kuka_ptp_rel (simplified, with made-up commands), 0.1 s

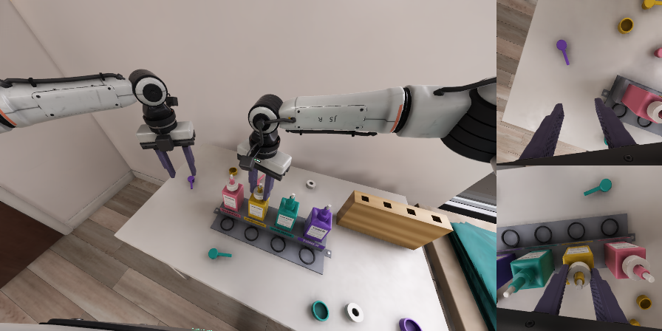R joints 100 10 -105 86 -79 77 -76, 458 1 169, 0 0 -100, 51 86 0, 37. L joints 102 47 -103 95 98 -85 -120, 491 250 199, 0 0 -100, 23 -97 0, 54. Torso joints 395. Base. Camera 151 8 587, 71 7 -71, 10 -100 0

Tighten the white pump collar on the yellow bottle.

R: PTP_REL {A1 0.39, A2 -0.13, A3 -0.50, A4 0.02, A5 0.39, A6 -0.38, A7 11.44}
R: GRIP(32.1)
